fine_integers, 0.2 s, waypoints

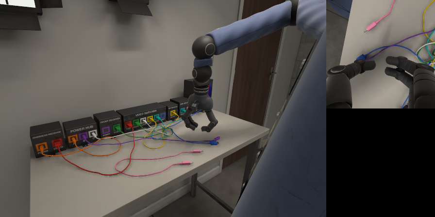R 584 -317 67, 5 -8 -100, 94 35 2, 22, tips 0 -23 159, 15 21 160, -15 22 160. Base. Camera 82 250 423, 77 -55 -33, -58 -81 0
58418,-31669,6655,17419,25080,-552,2227,0,-2332,15917,1517,2134,16024,-1517,2156,16019,0,0,0

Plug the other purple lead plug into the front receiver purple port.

55883,-36860,5715,19465,23601,-837,2225,0,-2326,15913,1517,2144,16016,-1517,2128,16005,10,6,1
